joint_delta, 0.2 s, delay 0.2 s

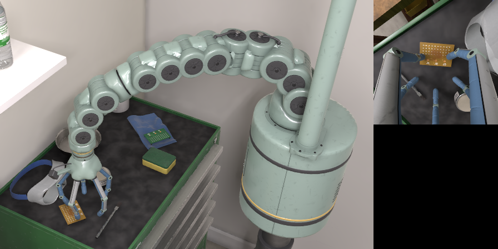R joints -15 28 -13 8 3 21 126, 525 324 18, 0 0 -100, 6 -100 0, 92, tips 0 -52 191, 50 -16 191, 31 42 191, -31 42 191, -50 -16 191. Torso joints 380. Camera -122 1249 1212, 28 -73 -62, -92 -40 6

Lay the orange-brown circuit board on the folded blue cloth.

R494501504488498517502508t500495500i504498500m503504500r497504500l495498500
